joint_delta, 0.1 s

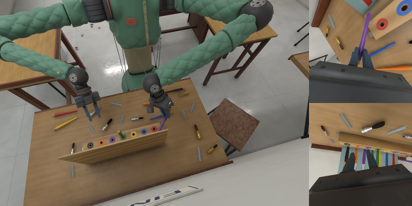R joints 115 75 -122 135 41 -55 51, 690 -351 115, 76 7 -65, -32 91 -27, 33. L joints 109 23 -110 108 77 -85 35, 769 8 107, 39 25 -88, -67 -57 -46, 14. Torso joints 536. Base. Camera 1032 -122 807, -44 11 -89, 25 97 0

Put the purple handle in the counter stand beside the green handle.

R525554498486629525300500 L519462491501499471451486 B500500500
